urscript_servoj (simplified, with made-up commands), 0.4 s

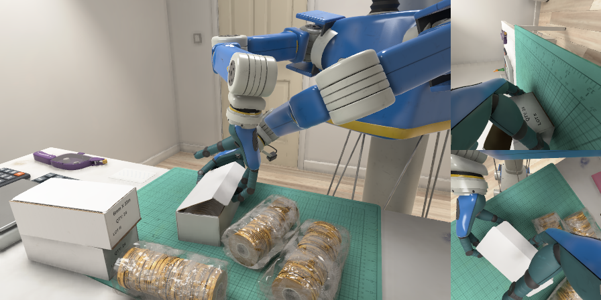R joints 88 15 -77 72 80 -93 -64, 569 42 868, 52 -54 -67, -52 42 -74, 96, tips 15 -12 123, 21 106 124, 4 106 125. L joints 80 19 -99 105 18 -93 56, 525 -36 781, 52 56 -64, -73 68 0, 96, tips 15 13 123, 21 -104 125, 4 -96 125. Torso joints 523. Camera 802 537 1124, -42 -84 -35, -89 46 -3
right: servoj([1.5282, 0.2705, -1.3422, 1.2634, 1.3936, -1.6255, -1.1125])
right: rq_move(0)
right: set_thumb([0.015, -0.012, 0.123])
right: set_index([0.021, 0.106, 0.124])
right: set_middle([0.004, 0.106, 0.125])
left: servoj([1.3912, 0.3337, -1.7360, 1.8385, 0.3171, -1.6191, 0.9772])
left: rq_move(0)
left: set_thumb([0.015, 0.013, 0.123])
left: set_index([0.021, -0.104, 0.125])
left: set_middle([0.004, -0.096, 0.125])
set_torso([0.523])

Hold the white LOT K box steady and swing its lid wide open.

right: servoj([1.5648, 0.3189, -1.3044, 1.2498, 1.4210, -1.6675, -1.1715])
left: servoj([1.3911, 0.3344, -1.7363, 1.8377, 0.3186, -1.6184, 0.9761])
left: rq_move(35)
left: set_thumb([0.015, 0.002, 0.126])
left: set_index([0.021, -0.098, 0.126])
left: set_middle([0.004, -0.093, 0.125])
